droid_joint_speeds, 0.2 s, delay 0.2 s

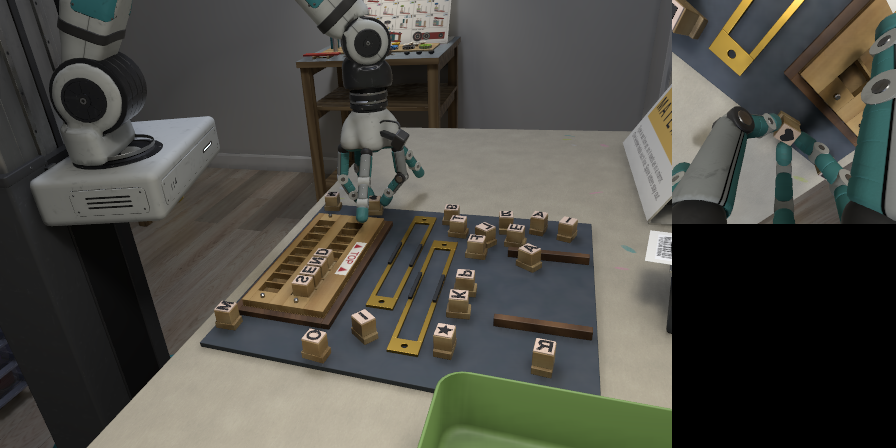R joints -4 17 124 -6 40 -146, 484 11 36, -1 -7 -100, -90 43 -2, 21, tips 0 -18 146, 110 -36 132, 11 16 146, -10 14 146, -110 -36 131. Torso joints 534. Base. Camera 523 -822 408, -12 89 -45, 99 8 -10

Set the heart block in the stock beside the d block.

[0.00, -0.08, -0.01, 0.01, 0.09, -0.02, 0.88, 0.000, 0.000, 0.000, 0.000, 0.000, 0.000, 0.000, 0.000, 0.000, 0.000, 0.000, 0.000, 0.000, 0.000, 0.000, 0.000, 0.000, 0.000, 0.00]
